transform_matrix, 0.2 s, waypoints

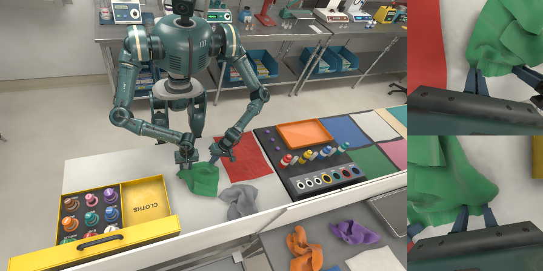R 450 -75 14, 7 -1 -100, -9 -100 0, 31. L 451 70 20, 3 -34 -94, -11 -94 33, 2. Base. Camera 961 -267 961, -57 28 -77, 30 94 13
right matrix: 0.994 -0.086 0.068 0.450 -0.086 -0.996 -0.005 -0.075 0.068 -0.001 -0.998 0.014; gripper: 0.031
left matrix: 0.993 -0.113 0.034 0.451 -0.095 -0.936 -0.340 0.070 0.071 0.334 -0.940 0.020; gripper: 0.002
base: 0.000 0.000 0.000

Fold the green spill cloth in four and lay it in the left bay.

right matrix: 0.994 -0.076 0.072 0.449 -0.076 -0.997 -0.013 -0.077 0.073 0.007 -0.997 0.010; gripper: 0.023
left matrix: 0.992 -0.116 0.040 0.451 -0.097 -0.940 -0.327 0.070 0.075 0.320 -0.944 0.020; gripper: 0.001
base: 0.000 -0.001 -0.001
